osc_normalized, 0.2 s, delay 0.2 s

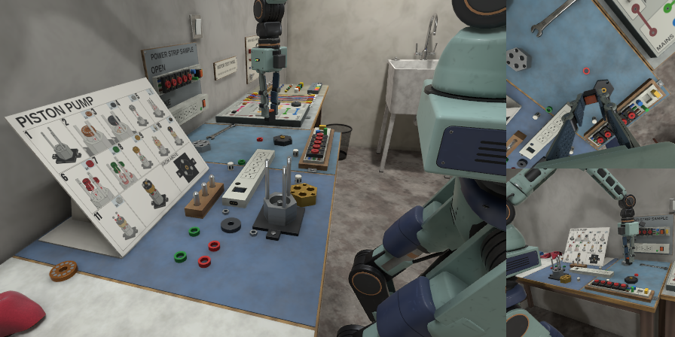R 496 -291 118, 0 0 -100, -40 -92 0, 28. Base. Camera 158 589 368, 37 -82 -44, -92 -40 -3

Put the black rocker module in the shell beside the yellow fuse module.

[-0.130, -0.103, 0.006, 0.004, -0.001, -0.234, 0.70, 0.000, 0.000, 0.000]
